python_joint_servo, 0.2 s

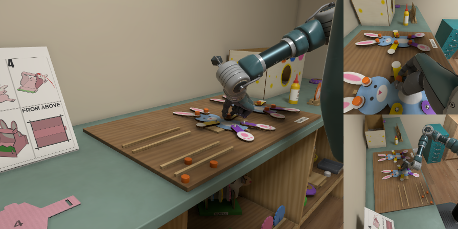R joints 99 56 -125 115 -135 97 3, 520 -342 41, 55 -16 -82, -26 -96 1, 5, tips 16 32 124, 15 62 125, 6 44 67, -10 41 60, -21 40 54. Torso joints 619. Base. Camera 19 417 312, 69 -66 -30, -69 -72 1
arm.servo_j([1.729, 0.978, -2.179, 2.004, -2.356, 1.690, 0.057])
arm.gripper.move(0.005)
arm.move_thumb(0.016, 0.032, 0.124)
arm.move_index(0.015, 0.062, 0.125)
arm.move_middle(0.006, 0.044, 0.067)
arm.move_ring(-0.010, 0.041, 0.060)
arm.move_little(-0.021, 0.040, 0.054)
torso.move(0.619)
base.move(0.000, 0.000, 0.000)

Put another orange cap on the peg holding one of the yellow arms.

arm.servo_j([1.726, 0.975, -2.179, 2.001, -2.357, 1.688, 0.058])
arm.gripper.move(0.003)
arm.move_thumb(0.016, 0.033, 0.124)
arm.move_index(0.015, 0.060, 0.125)
arm.move_ring(-0.010, 0.042, 0.059)
